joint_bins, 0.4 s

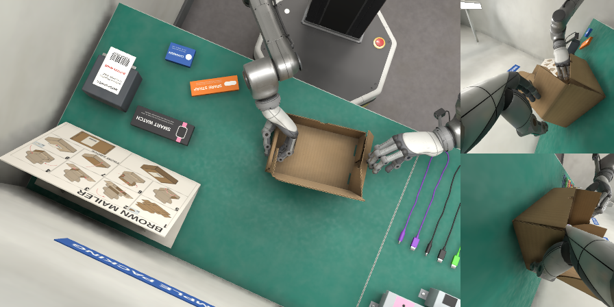R joints 3 15 -34 109 19 -45 -79, 573 -75 32, 82 -4 -57, -5 99 -13, 3, tips 17 41 133, 24 61 133, 7 61 133, -12 60 131. L joints -4 49 -27 122 86 -13 -75, 516 197 108, 68 -35 -64, -17 78 -60, 54, tips 13 -15 134, 24 -84 135, 7 -87 135, -11 -87 131. Torso joints 825. Base. Camera 788 -110 1414, -13 -5 -99, -34 94 0

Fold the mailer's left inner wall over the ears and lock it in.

128 128 128 128 128 128 128 0 128 128 128 128 128 128 128 128 128 128 128 128 136 109 122 115 159 128 83 139 128 128 128 128 127 128 128 128 128 128 128 128 128 128 128 128
